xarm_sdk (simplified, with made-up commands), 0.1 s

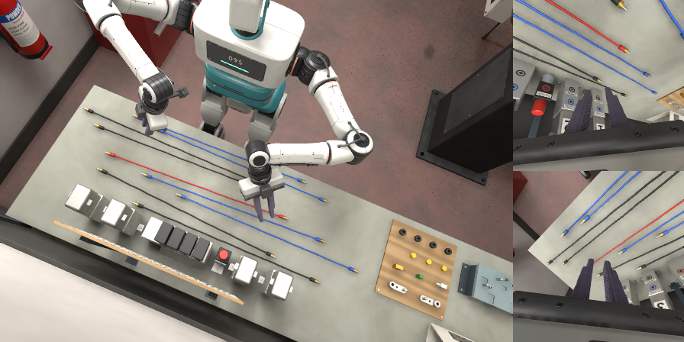R 436 -179 226, 10 -27 -96, 73 67 -11, 21. L 535 285 166, 40 39 -83, -68 73 1, 28. Base. Camera 781 214 1241, -33 -1 -94, -37 92 12
right.set_servo_cartesian([436.2, -179.4, 225.8, -173.4, 15.2, 134.4])
right.set_gripper_position(137)
left.set_servo_cartesian([534.8, 284.6, 166.2, 179.1, 33.7, -137.4])
left.set_gripper_position(188)
base.move(0.0, 0.0, 0.0)

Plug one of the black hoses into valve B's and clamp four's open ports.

right.set_servo_cartesian([460.7, -206.5, 202.6, -173.4, 18.4, 125.9])
left.set_servo_cartesian([548.5, 300.7, 152.1, 179.3, 34.6, -132.1])
